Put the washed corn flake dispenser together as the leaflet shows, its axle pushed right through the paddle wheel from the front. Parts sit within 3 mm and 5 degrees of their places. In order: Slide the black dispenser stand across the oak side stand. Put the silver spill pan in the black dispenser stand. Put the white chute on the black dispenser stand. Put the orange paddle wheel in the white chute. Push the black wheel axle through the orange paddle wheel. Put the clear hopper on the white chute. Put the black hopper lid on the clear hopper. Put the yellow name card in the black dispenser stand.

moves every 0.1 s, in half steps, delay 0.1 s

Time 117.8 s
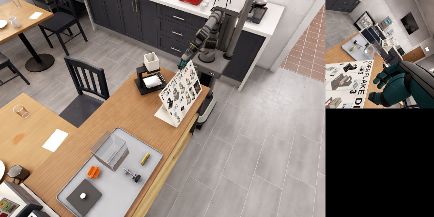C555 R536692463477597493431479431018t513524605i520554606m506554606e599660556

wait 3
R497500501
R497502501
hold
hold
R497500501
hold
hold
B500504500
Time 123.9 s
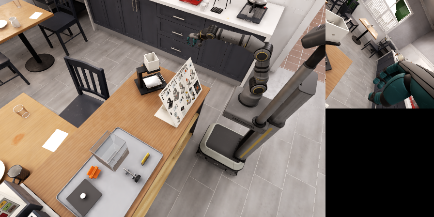C555 R555693523493597523430479568018t513524605i520554606m506554605e649660461

hold
hold
B500501500
B500504500
B500510500
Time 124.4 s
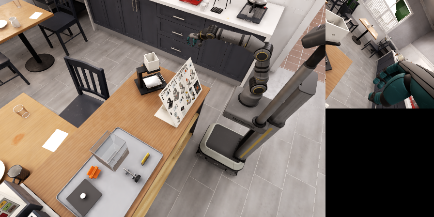C555 R555693523493597523430479568018t513524605i520554606m506554605e648660461

B501517500
B501523500
B501529499
B501535499
B502541500
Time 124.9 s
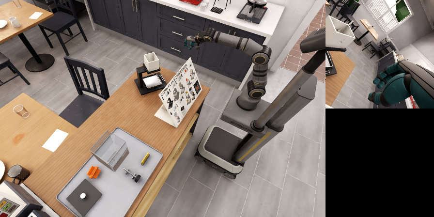C555 R548693512493597523430479569018t513524605i520554606m506554605e641660450

B502546500
B502551499
B502556499
B502560500
B502564500
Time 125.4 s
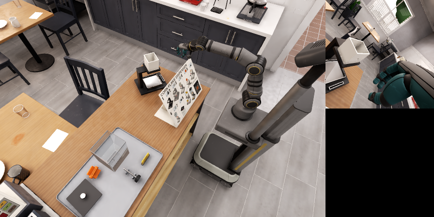C555 R532693489493597523430479569018t513524605i520554606m506554605e625660427

B503567499
B503569499
B503571499
B503573499
B503575499
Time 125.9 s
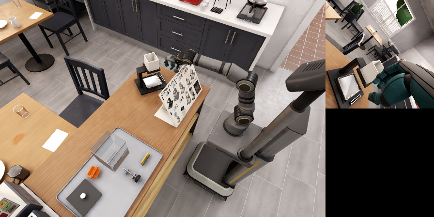C555 R512693459493597523431479569018t513524605i520554606m506554605e604660396

B503575499
B503575499
B503574500
B502573500
B502571499
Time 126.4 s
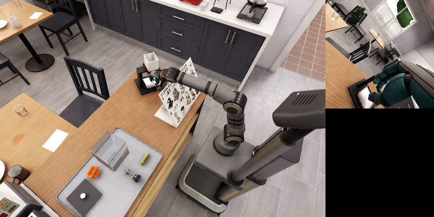C555 R489693426493597523431479569018t513524605i520554606m506554605e582660363

B503568499
B503565499
B502562499
B502558500
B502554500
